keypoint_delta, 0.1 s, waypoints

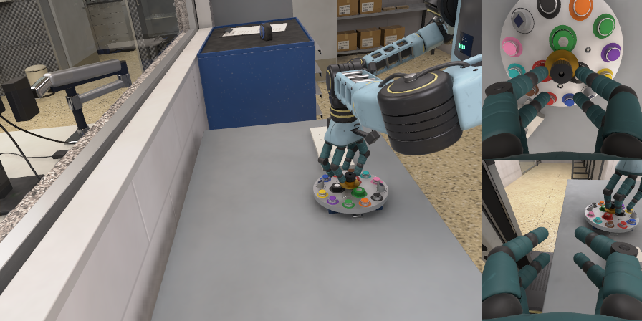R 348 421 1010, 7 27 -96, -100 0 -7, 30, tips 19 -23 131, 19 23 131, -19 23 131, -19 -23 131. L 190 467 790, 0 100 0, -86 0 -52, 30, tips 19 23 131, 19 -23 131, -19 -23 131, -19 23 131. Base. Camera 531, -5 46 89, 99 11 0

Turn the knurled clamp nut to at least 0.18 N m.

R501499499494502499503502501t500500500i500500500m500500500r500500500 L494500495513500480489500518t500500500i500500500m500500500r500500500 B500500500
